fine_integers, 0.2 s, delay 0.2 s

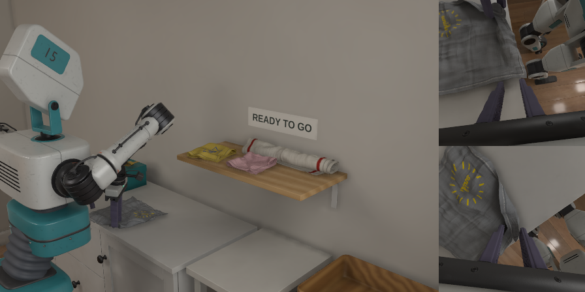R 314 42 71, 0 14 -99, -77 -64 -9, 34. L 306 243 68, -7 -43 -90, -100 3 6, 34. Base. Camera -529 -1360 839, 68 68 -29, 71 -71 -1
31433,4193,7082,-27315,12771,912,3400,30564,24308,6779,19319,-19657,3702,3399,0,0,0

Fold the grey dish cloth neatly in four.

31010,3830,10904,-27469,12408,800,3400,30232,25306,10425,19313,-19655,3698,3399,5,-12,-3
